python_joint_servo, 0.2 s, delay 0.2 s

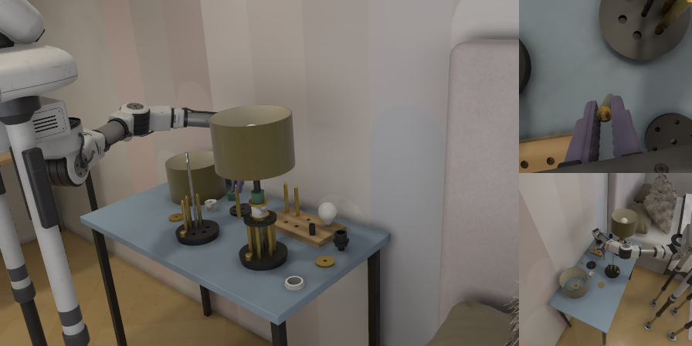R joints -32 94 105 69 -110 -94 -35, 800 -8 149, -33 1 -95, -1 100 1, 13. Torso joints 671. Base. Camera -259 -1215 802, 65 67 -35, 69 -72 -8
arm.servo_j([-0.564, 1.644, 1.825, 1.197, -1.915, -1.643, -0.603])
arm.gripper.move(0.013)
torso.move(0.671)
base.move(0.000, 0.000, 0.000)

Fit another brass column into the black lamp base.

arm.servo_j([-0.638, 1.660, 1.820, 1.356, -1.836, -1.663, -0.381])
arm.gripper.move(0.000)
